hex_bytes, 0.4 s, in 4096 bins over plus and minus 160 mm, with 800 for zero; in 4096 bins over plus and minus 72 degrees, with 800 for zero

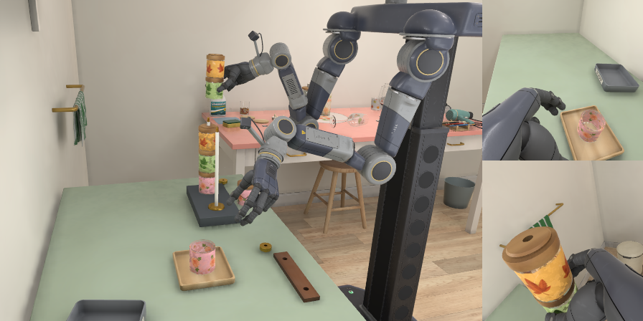R -80 213 1378, -68 58 -46, -56 0 83, 51, tips 15 13 125, 24 78 125, 6 79 125, -10 43 56, -22 42 51. L 2 419 882, -61 77 -18, -28 0 96, 82, tips 15 2 124, 24 -95 125, 6 -95 125, -10 -40 66, -22 -39 60. Base. Camera 1344, 1 32 95, 100 -3 0

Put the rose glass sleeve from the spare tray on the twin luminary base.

8027FD802800800800A0E8008008008008008008008008008008008008008008008E364796A8557FF7A1261800800800800800800800800800800800800800800800800800800
